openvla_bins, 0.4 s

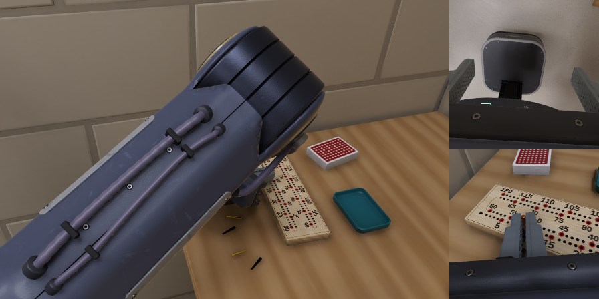R 83 49 769, 70 -5 72, 65 47 -60, 4. L -499 -27 422, -2 80 60, 91 -24 34, 110. Camera 532, 2 -80 -60

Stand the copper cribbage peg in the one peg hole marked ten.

128 128 128 128 128 128 48 128 128 128 128 128 128 255
